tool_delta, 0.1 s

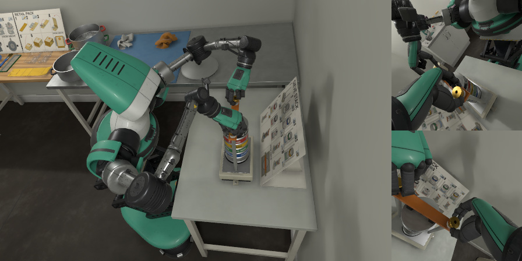R 14 784 634, -1 100 1, 99 1 -12, 23, tips 13 27 124, 24 66 126, 6 64 125, -10 41 57, -22 41 52. L 38 787 805, 0 100 -1, 58 1 82, 23, tips 16 -27 124, 24 -64 125, 7 -66 126, -10 -41 57, -21 -41 52. Base. Camera 1113, -12 76 64, 99 16 0

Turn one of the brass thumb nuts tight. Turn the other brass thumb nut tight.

R501500500500499522485t502503500i500498500m500500499r500501500l500500500 L500499500500500522486t500498500i500501499m500502500r500500500l500500500
